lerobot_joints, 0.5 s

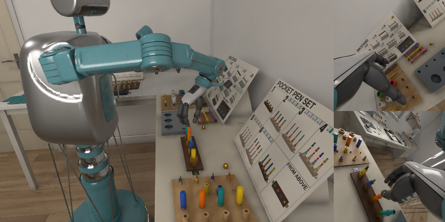R joints 105 14 -118 65 -59 110 18, 476 -184 128, -7 -4 -100, -88 -47 8, 21, tips 15 29 124, 24 65 125, 7 65 125. L joints 52 48 -23 144 53 -115 56, 409 238 225, 0 0 -100, -100 0 0, 96, tips 15 12 123, 21 -106 124, 4 -106 125. Torso joints 285. Base. Camera 388 -909 492, 0 92 -40, 100 -3 -7
{"right_j1.pos": 105.5, "right_j2.pos": 13.6, "right_j3.pos": -117.5, "right_j4.pos": 64.6, "right_j5.pos": -59.3, "right_j6.pos": 109.7, "right_j7.pos": 17.8, "right_grip.pos": 22, "right_thumb_x.pos": 15.4, "right_thumb_y.pos": 29.1, "right_thumb_z.pos": 124.2, "right_index_x.pos": 23.7, "right_index_y.pos": 65.0, "right_index_z.pos": 125.5, "right_middle_x.pos": 6.8, "right_middle_y.pos": 65.1, "right_middle_z.pos": 125.3, "left_j1.pos": 51.6, "left_j2.pos": 47.8, "left_j3.pos": -23.2, "left_j4.pos": 143.5, "left_j5.pos": 52.6, "left_j6.pos": -115.1, "left_j7.pos": 56.2, "left_grip.pos": 100, "left_thumb_x.pos": 15.2, "left_thumb_y.pos": 12.0, "left_thumb_z.pos": 123.1, "left_index_x.pos": 21.2, "left_index_y.pos": -105.7, "left_index_z.pos": 124.2, "left_middle_x.pos": 4.1, "left_middle_y.pos": -106.2, "left_middle_z.pos": 125.3, "t1.pos": 285.0, "forward.pos": 0.0, "left.pos": 0.0, "turn_left.pos": 0.0}

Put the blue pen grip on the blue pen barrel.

{"right_j1.pos": 108.9, "right_j2.pos": 17.1, "right_j3.pos": -119.4, "right_j4.pos": 74.6, "right_j5.pos": -70.5, "right_j6.pos": 109.4, "right_j7.pos": 2.1, "right_grip.pos": 22, "right_thumb_x.pos": 15.5, "right_thumb_y.pos": 29.1, "right_thumb_z.pos": 124.3, "right_index_x.pos": 23.9, "right_index_y.pos": 65.7, "right_index_z.pos": 125.4, "right_middle_x.pos": 6.9, "right_middle_y.pos": 65.0, "right_middle_z.pos": 125.3, "left_j1.pos": 51.6, "left_j2.pos": 47.8, "left_j3.pos": -23.2, "left_j4.pos": 143.5, "left_j5.pos": 52.6, "left_j6.pos": -115.1, "left_j7.pos": 56.2, "left_grip.pos": 100, "left_thumb_x.pos": 15.2, "left_thumb_y.pos": 12.0, "left_thumb_z.pos": 123.1, "left_index_x.pos": 21.2, "left_index_y.pos": -105.6, "left_index_z.pos": 124.2, "left_middle_x.pos": 4.1, "left_middle_y.pos": -106.2, "left_middle_z.pos": 125.3, "t1.pos": 285.0, "forward.pos": -0.1, "left.pos": -0.1, "turn_left.pos": 0.0}
